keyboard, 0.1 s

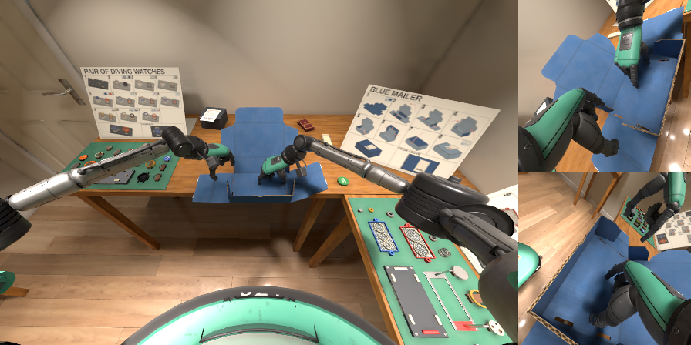R 49 551 427, 3 100 1, -100 3 6, 52, tips 15 1 124, 15 93 125, 6 44 74, -10 40 66, -21 39 59. L -128 467 421, 0 100 2, -61 2 -79, 49, tips 15 -4 123, 15 -93 127, 6 -43 74, -10 -40 66, -21 -39 59. Base. Head 0 48. Camera 1449, 0 75 66, 100 0 0

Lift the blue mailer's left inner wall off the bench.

R> x1 L> a16 f4 s9 i4 q5 l1 x12 thumb 1 -3 -4 index 0 4 -5
